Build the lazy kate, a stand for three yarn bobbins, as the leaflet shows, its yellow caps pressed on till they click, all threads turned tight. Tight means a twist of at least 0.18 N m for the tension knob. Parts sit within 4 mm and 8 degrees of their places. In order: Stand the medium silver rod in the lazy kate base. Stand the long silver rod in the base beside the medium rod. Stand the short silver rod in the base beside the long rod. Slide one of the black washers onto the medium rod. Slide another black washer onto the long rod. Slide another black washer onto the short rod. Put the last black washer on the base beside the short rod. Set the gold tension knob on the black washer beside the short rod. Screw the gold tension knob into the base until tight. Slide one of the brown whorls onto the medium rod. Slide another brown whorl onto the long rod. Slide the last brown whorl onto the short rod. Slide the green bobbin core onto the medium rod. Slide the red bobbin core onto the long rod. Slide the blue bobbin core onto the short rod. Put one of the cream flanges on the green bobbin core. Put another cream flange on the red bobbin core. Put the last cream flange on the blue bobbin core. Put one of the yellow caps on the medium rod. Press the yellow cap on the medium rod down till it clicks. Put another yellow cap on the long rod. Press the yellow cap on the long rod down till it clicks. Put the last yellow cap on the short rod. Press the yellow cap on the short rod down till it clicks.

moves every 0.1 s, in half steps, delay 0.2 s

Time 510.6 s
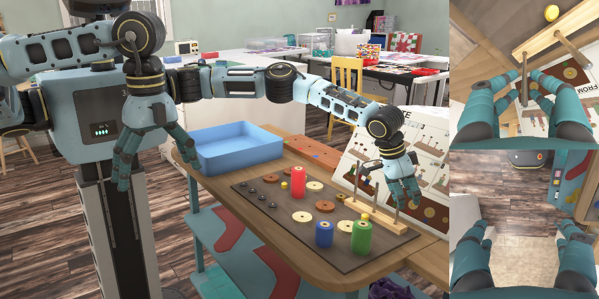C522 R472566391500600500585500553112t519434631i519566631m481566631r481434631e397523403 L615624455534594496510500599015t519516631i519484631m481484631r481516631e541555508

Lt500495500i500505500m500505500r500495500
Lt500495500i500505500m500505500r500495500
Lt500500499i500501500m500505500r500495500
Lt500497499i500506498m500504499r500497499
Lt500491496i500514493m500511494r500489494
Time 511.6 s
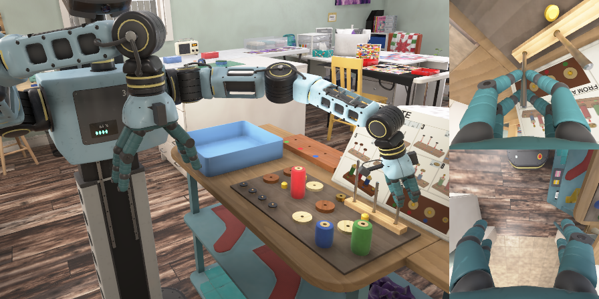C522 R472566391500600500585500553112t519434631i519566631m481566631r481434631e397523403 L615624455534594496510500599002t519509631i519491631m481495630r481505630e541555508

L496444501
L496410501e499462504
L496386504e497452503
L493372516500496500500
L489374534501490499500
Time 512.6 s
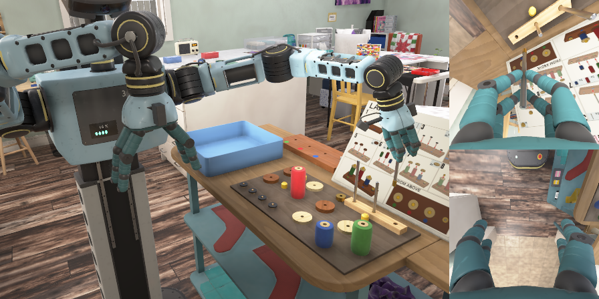C522 R472566391500600500585500553112t519434631i519566631m481566631r481434631e397524403 L613594464535594499501500600002t519509631i519491631m481495630r481505630e540543521

L467518634501462501500
L466520633501462501500
L466520633501460501500
L465520634501460501500
L465520634501460501500
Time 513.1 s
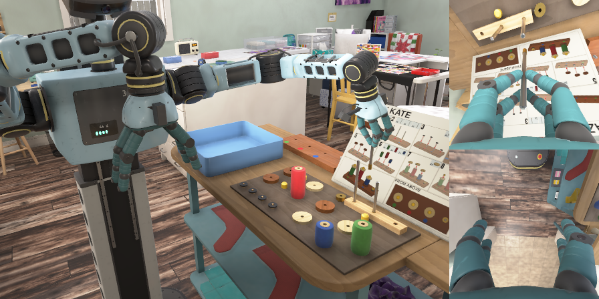C522 R472566391500600500585500553112t519434631i519566631m481566631r481434631e397524403 L607595493533594508474501597002t519509631i519491631m481495630r481505630e537551545

L466520636501462501500
L466522636501462501500
L465522634501460501500e449554554
L465520634503460500500e446552548
L466520633503460500500e448548541
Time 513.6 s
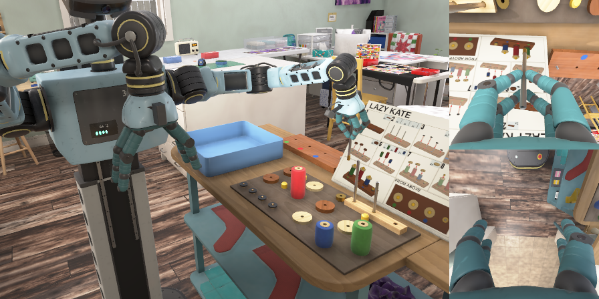C522 R472566391500600500585500553112t519434631i519566631m481566631r481434631e397524403 L601600521530594517449501586002t519509631i519491631m481495630r481505630e528564562

L465520634503462500500
L465520634501462501500
L465520634501462501500
L463520636503460500500e450504535
L463520636503460500500e453500533
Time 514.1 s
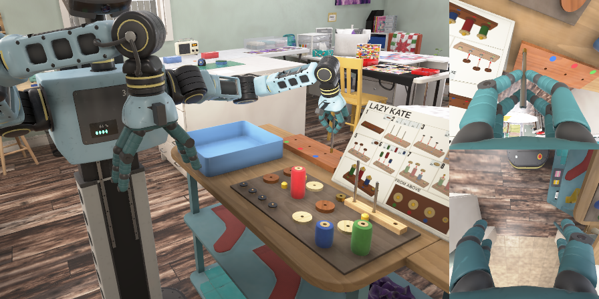C522 R472566391500600500585500553112t519434631i519566631m481566631r481434631e397524403 L594604550524594524427501568002t519509631i519491631m481495630r481505630e516574571

L463518636503460500500e456502527
L465518634503460500500e463506520
L463518633503462500500e467508516
L463518633503462500500
L462518634503462500500
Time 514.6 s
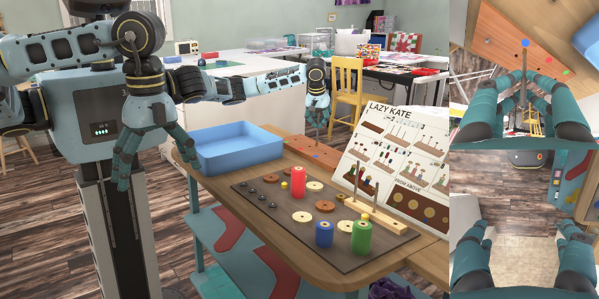C522 R472566391500600500585500553112t519434631i519566631m481566631r481434631e397524403 L587609578515594530410500544002t519509631i519491631m481495630r481505630e506576578

L462518634503460500500
L463518633501462499500
L465518626501464499500
L469514607501468499500
L476510583503476500500
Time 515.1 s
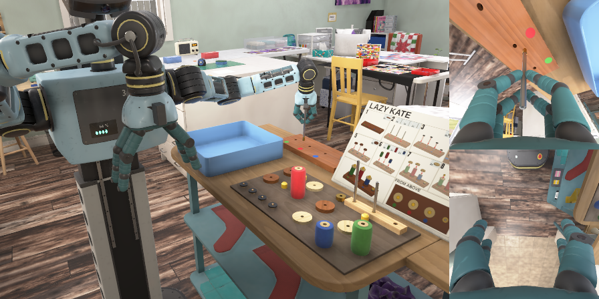C522 R472566391500600500585500553112t519434631i519566631m481566631r481434631e397524403 L580614607506594533402500518002t519509631i519491631m481495630r481505630e501576580

L483504551503486500500
hold
hold
hold
hold
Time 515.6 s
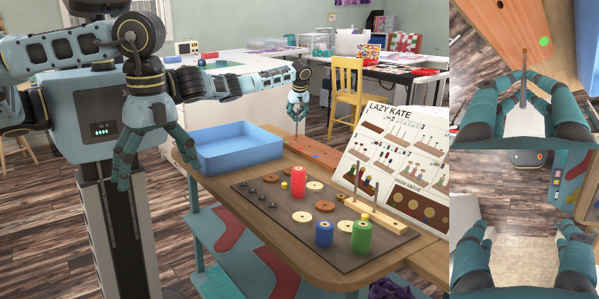C522 R472566391500600500585500553112t519434631i519566631m481566631r481434631e397524403 L576616623500594534400500502002t519509631i519491631m481495630r481505630e503573581

hold
hold
L499498501
L500498503
hold
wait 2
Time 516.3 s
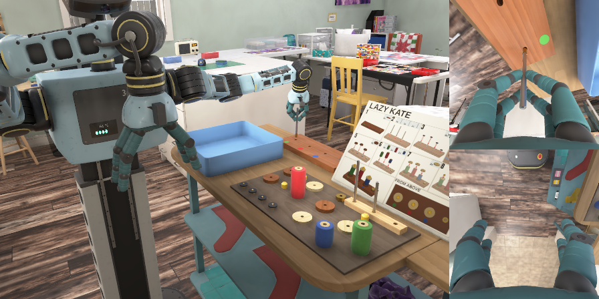C522 R472566391500600500585500553112t519434631i519566631m481566631r481434631e397524403 L576616623500594535400500502002t519509631i519491631m481495630r481505630e503573581

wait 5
L497500500
L496502501
L496506504
L494508506
L494510506
L494512503
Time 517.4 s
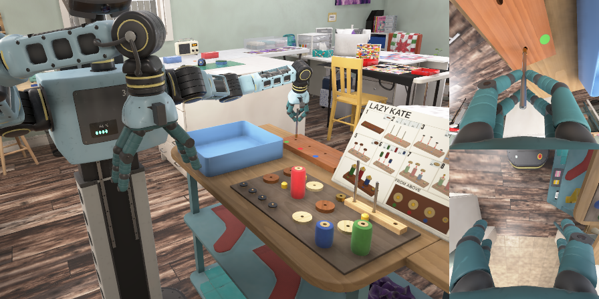C522 R472566391500600500585500553112t519434631i519566631m481566631r481434631e397524403 L576617624500594535400500502002t519509631i519491631m481495630r481505630e503573580

L496512501
L497512500
L497512500
L497512500
L497512500
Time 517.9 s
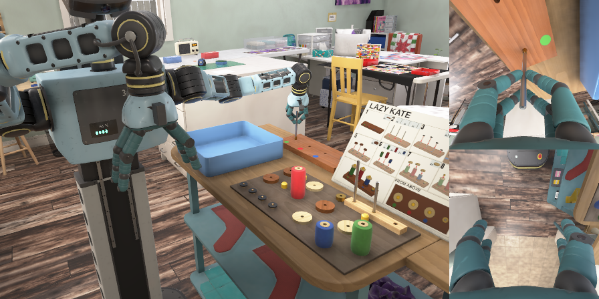C522 R472566391500600500585500553112t519434631i519566631m481566631r481434631e397524403 L575620624500594535400500502002t519509631i519491631m481495630r481505630e503574580

L497512500
L496512501
L496510501
hold
hold
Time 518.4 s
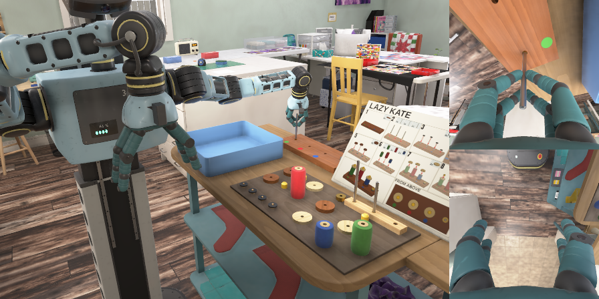C522 R472566391500600500585500553112t519434631i519566631m481566631r481434631e397524403 L575623624500594535400500502002t519509631i519491631m481495630r481505630e503575580

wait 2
Lt500493497i500512495m500510495r500490495
Lt499500500i500501500m500501500r500501500
Lt500502500i500498500m500498500r500502500
Lt500504500i500496500m500496500r500504500
Lt500508500i500492499m500490500r500508500
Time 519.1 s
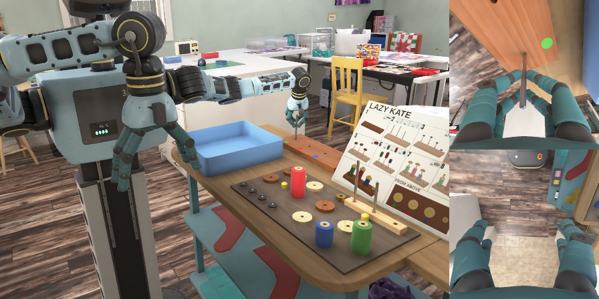C522 R472566391500600500585500553112t519434631i519566631m481566631r481434631e397524403 L575624624500594535400500502004t518510631i519489632m481494630r481507630e503576580

Lt500508500r500509500
Lt500504500i500496500m500493501r500507501
Lm500496501
hold
Lr500501500
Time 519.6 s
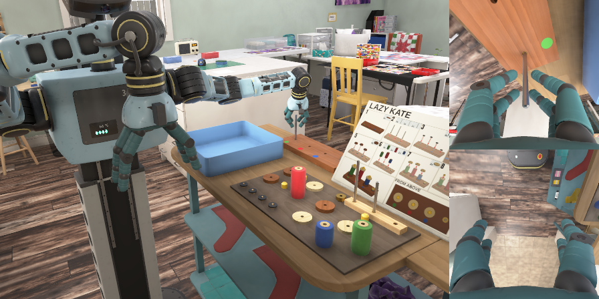C522 R472566391500600500585500553112t519434631i519566631m481566631r481434631e397524403 L575624624500594535400500502020t518518631i519482631m481484631r481516631e503576580

Lm500499500r500501500
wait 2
L497478492e501502499
L497452483
L497420469
L497398458t500501500i500499500m500499500r500501500
L500392438
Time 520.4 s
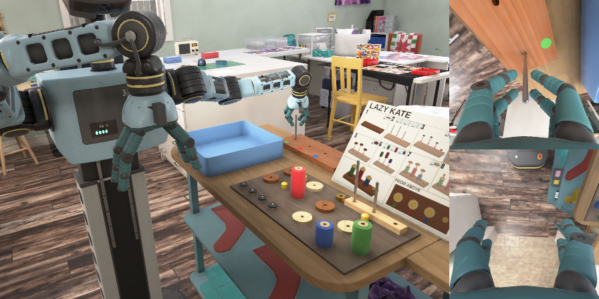C522 R472566391500600500585500553112t519434631i519566631m481566631r481434631e397524403 L575621623501594534400500502020t518518631i519482631m481482631r481518631e502576580

L506400421r500501500
L510422400499500501500e516474499
L514448384e513462501
L517472373496502501500e516454501
L518490368e518448499
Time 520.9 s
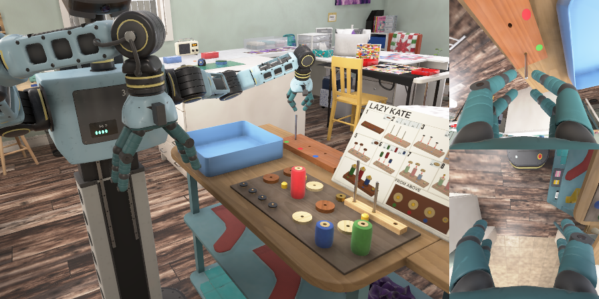C522 R472566391500600500585500553112t519434631i519566631m481566631r481434631e397524403 L576600609501594535400501502022t518519631i519481631m481481631r481519631e503571581

L517500367494502500500e525444494
L518504366494502500500e533446487
Re504498501 L517506364494504500500e540444480
L517506364e545448472
L517506364494502503500e554464463
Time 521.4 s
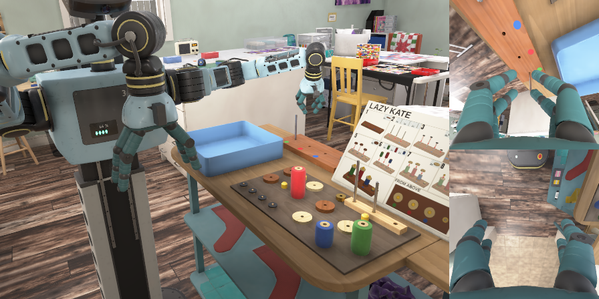C522 R472566391500600500585500553112t519434631i519566631m481566631r481434631e397524403 L581597582502594534400501503022t518519631i519481631m481481631r481519631e507560581

L518506366493502501500e562488455
L518506366
L518504366494504500500
L518504366
L518504366496504499500
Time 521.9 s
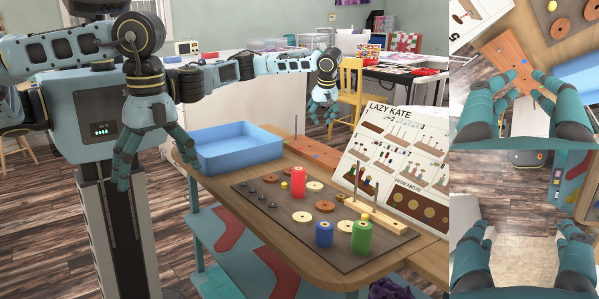C522 R472566391500600500585500553112t519434631i519566631m481566631r481434631e397523403 L585598552502595531400500505022t518519631i519481631m481481631r481519631e518554573

L518504366496502499500
L517504367496504499500
L518504368
L518504368496504501500
L517502370
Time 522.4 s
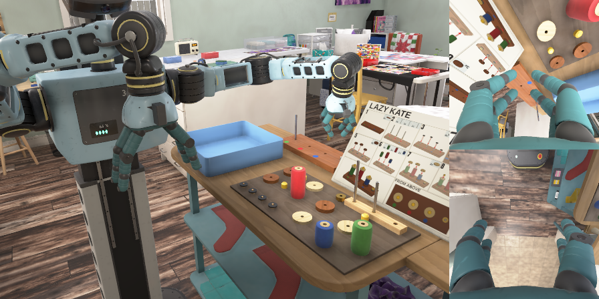C522 R472566391500600500585500553112t519434631i519566631m481566631r481434631e397523403 L590600523502596529400500507022t518519631i519481631m481481631r481519631e531555558

Re504500501 L517502376496502499500e535502397
L514502395497502497500
L510500419497502497500
L504500453
hold
